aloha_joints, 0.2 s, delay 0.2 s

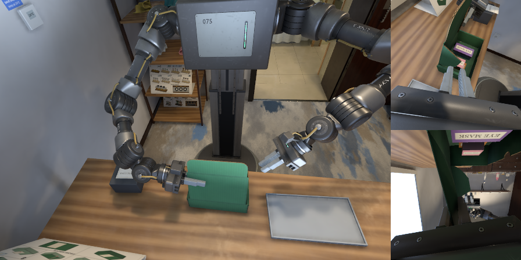R joints 51 26 -62 66 -45 38 17, 584 -46 165, 1 98 -17, -98 -2 -22, 10. L joints 87 50 -111 110 -22 3 -112, 525 159 200, 22 -70 -68, -97 -25 -6, 13. Torso joints 846. Base. Camera 948 57 817, -67 -18 -72, -16 98 -10
[1.510, 0.879, -1.941, 1.927, -0.391, 0.054, -1.946, 0.12, 0.883, 0.462, -1.078, 1.144, -0.779, 0.666, 0.299, 0.09, 0.846, 0.000, 0.000, 0.000]

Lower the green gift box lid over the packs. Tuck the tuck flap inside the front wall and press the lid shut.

[1.629, 0.844, -1.962, 2.140, -0.541, -0.246, -1.976, 0.43, 0.740, 0.556, -1.101, 1.360, -0.556, 0.579, -0.096, 0.06, 0.846, 0.000, 0.000, 0.000]
